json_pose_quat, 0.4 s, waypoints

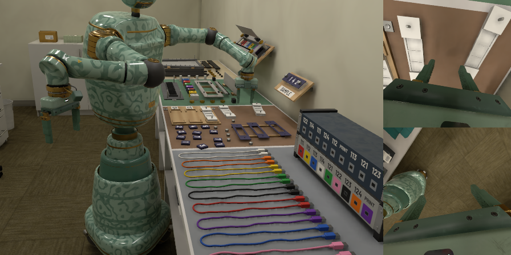R 159 -580 159, 0 0 -100, 0 -100 0, 110. L 497 386 64, 0 0 -100, 92 39 0, 59. Base. Camera 899 -1367 557, -35 87 -34, 92 38 3
{"right": {"position": [0.159, -0.580, 0.159], "rotation": [0.000, -1.000, 0.000, 0.000], "gripper": 0.110}, "left": {"position": [0.497, 0.386, 0.064], "rotation": [0.001, -0.552, -0.834, 0.001], "gripper": 0.059}, "base": [0.000, 0.000, 0.000]}

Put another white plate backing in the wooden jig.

{"left": {"position": [0.559, 0.459, 0.044], "rotation": [0.000, -0.576, -0.817, -0.003]}}
